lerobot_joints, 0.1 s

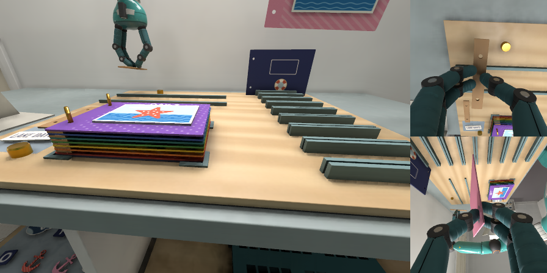R joints 120 75 -65 77 -41 88 29, 555 -166 1050, -11 70 -71, -99 -15 0, 0, tips 0 -5 145, 12 9 146, -12 7 146. L joints 132 55 -118 40 -52 91 -78, 657 344 884, -12 -1 -99, 12 -99 0, 4, tips 0 10 144, 12 -11 145, -12 -11 145. Torso joints 343. Base. Head 13 25. Camera 180 21 897, 88 21 -42, 23 -97 0
{"right_j1.pos": 120.0, "right_j2.pos": 75.5, "right_j3.pos": -65.0, "right_j4.pos": 77.1, "right_j5.pos": -40.8, "right_j6.pos": 87.7, "right_j7.pos": 29.0, "right_grip.pos": 0, "right_thumb_x.pos": 0.0, "right_thumb_y.pos": -5.3, "right_thumb_z.pos": 145.1, "right_index_x.pos": 11.5, "right_index_y.pos": 8.5, "right_index_z.pos": 146.0, "right_middle_x.pos": -11.5, "right_middle_y.pos": 7.1, "right_middle_z.pos": 146.1, "left_j1.pos": 131.9, "left_j2.pos": 55.0, "left_j3.pos": -117.9, "left_j4.pos": 39.6, "left_j5.pos": -52.0, "left_j6.pos": 90.7, "left_j7.pos": -77.6, "left_grip.pos": 3, "left_thumb_x.pos": 0.0, "left_thumb_y.pos": 10.1, "left_thumb_z.pos": 144.0, "left_index_x.pos": 11.5, "left_index_y.pos": -10.8, "left_index_z.pos": 145.5, "left_middle_x.pos": -11.5, "left_middle_y.pos": -11.1, "left_middle_z.pos": 145.3, "t1.pos": 343.4, "forward.pos": 0.0, "left.pos": 0.0, "turn_left.pos": 0.0, "pan.pos": 13.3, "tilt.pos": 24.9}

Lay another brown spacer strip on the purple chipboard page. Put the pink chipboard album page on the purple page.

{"right_j1.pos": 120.0, "right_j2.pos": 75.5, "right_j3.pos": -65.0, "right_j4.pos": 77.1, "right_j5.pos": -40.7, "right_j6.pos": 87.7, "right_j7.pos": 28.9, "right_grip.pos": 0, "right_thumb_x.pos": 0.0, "right_thumb_y.pos": 20.3, "right_thumb_z.pos": 128.8, "right_index_x.pos": 11.5, "right_index_y.pos": -11.9, "right_index_z.pos": 135.5, "right_middle_x.pos": -11.5, "right_middle_y.pos": -12.0, "right_middle_z.pos": 135.9, "left_j1.pos": 131.9, "left_j2.pos": 55.0, "left_j3.pos": -117.9, "left_j4.pos": 39.6, "left_j5.pos": -52.0, "left_j6.pos": 90.7, "left_j7.pos": -77.6, "left_grip.pos": 2, "left_thumb_x.pos": 0.0, "left_thumb_y.pos": 9.5, "left_thumb_z.pos": 143.2, "left_index_x.pos": 11.5, "left_index_y.pos": -9.5, "left_index_z.pos": 145.1, "left_middle_x.pos": -11.5, "left_middle_y.pos": -11.1, "left_middle_z.pos": 144.9, "t1.pos": 343.4, "forward.pos": 0.0, "left.pos": 0.0, "turn_left.pos": 0.2, "pan.pos": 13.3, "tilt.pos": 24.9}
